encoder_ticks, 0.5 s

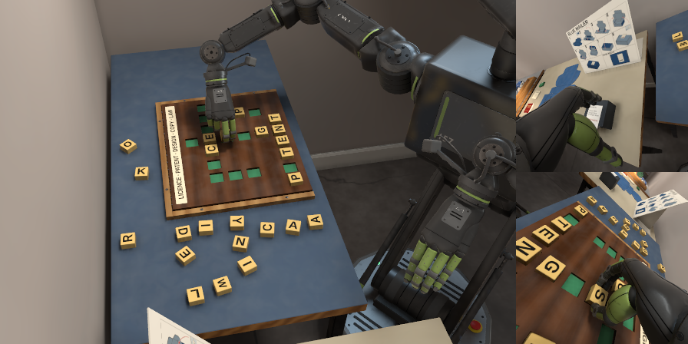R joints 65 107 -92 79 143 -67 -100, 248 -591 39, 0 0 -100, 59 81 0, 29, tips 15 25 124, 23 69 125, 6 69 125, -10 42 56, -22 41 51. L joints 105 36 -84 129 71 -95 92, 401 79 222, 1 0 -100, -100 0 -1, 96, tips 15 12 123, 21 -106 124, 4 -106 125, -13 -107 122, -28 -104 102. Torso joints 362. Base. Camera 1033 221 1016, -53 -47 -71, -67 75 0
2785,3263,1006,2951,3673,1281,906,29,15,25,124,23,69,125,6,69,125,-10,42,56,-22,41,51,3243,2456,1091,3518,2859,963,3090,96,15,12,123,21,-106,124,4,-106,125,-13,-107,122,-28,-104,102,362,0,0,2048

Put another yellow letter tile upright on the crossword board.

2785,3259,995,2948,3678,1288,897,15,15,33,122,23,65,124,6,65,124,-10,42,56,-21,41,52,3243,2456,1091,3518,2859,963,3090,96,15,12,123,21,-106,124,4,-106,125,-13,-107,122,-28,-104,102,362,0,0,2048
